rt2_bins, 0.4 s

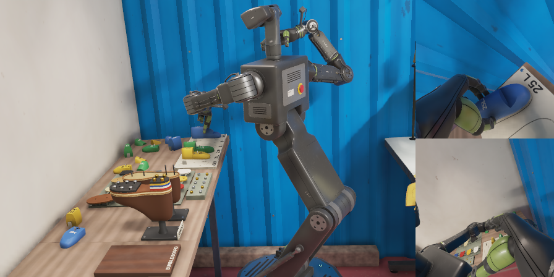R 129 -208 485, -11 91 -40, 98 16 8, 96, tips 15 -12 123, 21 106 124, 4 106 125, -13 107 122, -28 104 102. L 561 -175 46, 23 13 -96, -50 86 0, 40, tips 15 -18 124, 24 -74 125, 6 -73 125, -10 -43 56, -22 -42 51. Base. Camera -924 1642 694, 60 -74 -29, -79 -61 -9

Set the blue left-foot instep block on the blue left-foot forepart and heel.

0 127 128 128 128 128 128 0 128 128 128 128 128 128 128 128 128 128 128 128 128 128 128 128 128 128 127 127 128 188 128 128 128 128 128 128 128 128 128 128 128 128 128 128 128 128 128 128
